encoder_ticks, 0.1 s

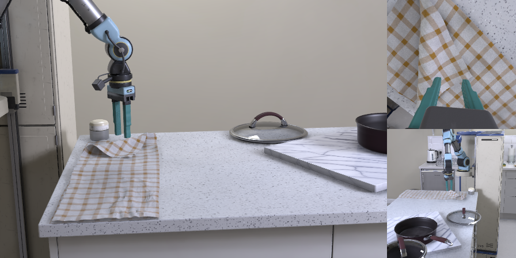R joints 31 32 30 118 -25 37 -28, 615 -178 71, 0 1 -100, 69 -72 -1, 34. Torso joints 736. Camera 839 -1785 477, -1 97 -24, 100 1 -1
2398,2412,2394,3389,1759,2465,1735,34,736

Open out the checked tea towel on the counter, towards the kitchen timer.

2394,2454,2363,3341,1747,2465,1748,34,736
